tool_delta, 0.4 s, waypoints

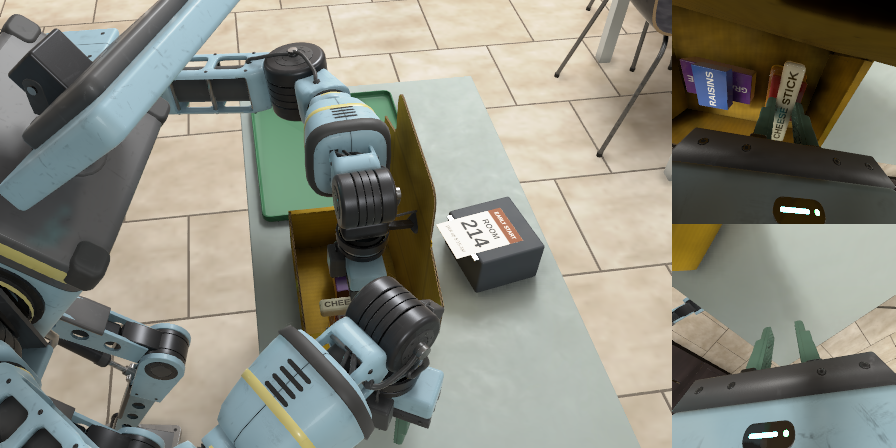R 55 785 412, 1 100 0, 93 -1 -37, 30. L 33 842 640, -1 100 0, 15 0 -99, 23. Base. Camera 916, 0 73 69, 100 0 0

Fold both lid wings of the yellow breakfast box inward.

R500500500 L500500509500500500511 B500500500
